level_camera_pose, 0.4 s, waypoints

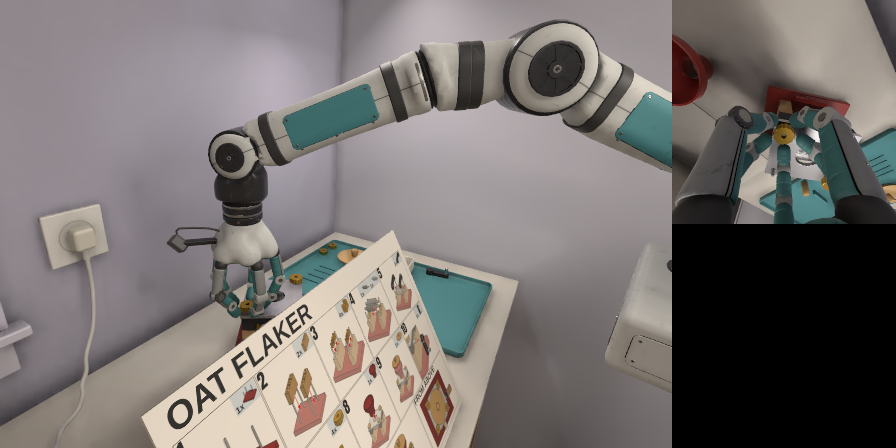R -135 353 539, 0 100 0, 60 0 80, 33, tips 0 -25 147, 23 -8 146, 14 19 147, -14 19 147, -23 -7 146. Base. Camera 1259, 1 36 93, 100 -4 0
R466588385500600500560500580033t500500500i500500500m500500500r500500500l500500500 B500500500

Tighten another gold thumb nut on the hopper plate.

R467588385500600500478500598032
